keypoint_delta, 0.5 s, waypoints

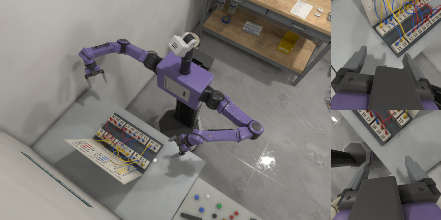R -436 1358 864, 21 86 -46, -91 -1 -42, 94. L 58 1405 429, -68 73 -10, -14 1 99, 94. Base. Camera 2477, 1 90 44, 100 -1 0

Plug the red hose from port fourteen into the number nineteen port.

R499501500 L503500497503501500502500500 B500500500
